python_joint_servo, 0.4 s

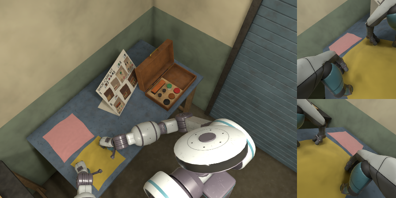R joints 48 12 -70 98 11 -76 53, 573 190 21, 0 1 -100, 94 34 0, 50, tips 21 23 153, 30 94 155, 6 93 154. L joints 8 62 -22 114 31 -50 39, 539 399 20, 0 0 -100, -100 4 0, 50, tips 21 -23 153, 30 -93 155, 6 -93 154. Torso joints 554. Base. Camera -38 343 1608, 39 -34 -85, -66 -75 0
right.servo_j([0.836, 0.217, -1.221, 1.716, 0.188, -1.328, 0.933])
right.gripper.move(0.050)
right.move_thumb(0.021, 0.023, 0.153)
right.move_index(0.030, 0.094, 0.155)
right.move_middle(0.006, 0.093, 0.154)
left.servo_j([0.137, 1.078, -0.385, 1.985, 0.547, -0.881, 0.684])
left.gripper.move(0.050)
left.move_thumb(0.021, -0.023, 0.153)
left.move_index(0.030, -0.093, 0.155)
left.move_middle(0.006, -0.093, 0.154)
torso.move(0.554)
base.move(0.000, 0.000, 0.000)

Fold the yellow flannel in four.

right.servo_j([0.841, 0.211, -1.220, 1.699, 0.185, -1.317, 0.930])
right.gripper.move(0.028)
right.move_thumb(0.022, 0.028, 0.153)
right.move_index(0.030, 0.086, 0.155)
right.move_middle(0.006, 0.086, 0.154)
left.servo_j([0.151, 1.068, -0.391, 1.970, 0.547, -0.875, 0.675])
left.gripper.move(0.028)
left.move_thumb(0.021, -0.028, 0.153)
left.move_index(0.030, -0.086, 0.155)
left.move_middle(0.006, -0.085, 0.154)
torso.move(0.553)
